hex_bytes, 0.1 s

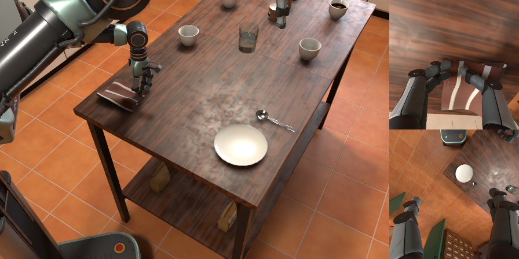R 133 360 636, 0 100 0, -21 0 98, 126, tips 0 -75 146, 12 74 147, -12 74 147. L -205 932 999, -3 100 -7, -40 -7 -92, 15, tips 0 18 145, 12 -14 146, -12 -14 145. Camera 951, -1 76 65, 100 1 0

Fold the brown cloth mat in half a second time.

8008008008008008000008008008008008008008008008007FF7FF7DF800800800FFF8007EC7F28008147F98008137F8
